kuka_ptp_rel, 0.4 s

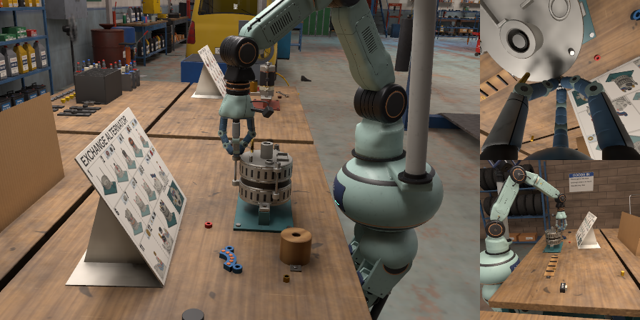R joints -34 21 98 -4 56 5, 413 272 169, 1 0 -100, 86 51 1, 6, tips 0 -11 146, 11 3 146, -7 7 146. Torso joints 309. Base. Camera 358 1418 536, 4 -95 -32, -100 -5 3

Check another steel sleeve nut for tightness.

PTP_REL {A1 -0.03, A2 0.11, A3 -0.15, A4 -0.14, A5 0.21, A6 13.15}
GRIP(26.5)
SET_index({index_x -1.0, index_y 1.1, index_z 0.0})
SET_middle({middle_x -1.0, middle_y -1.1, middle_z 0.9})
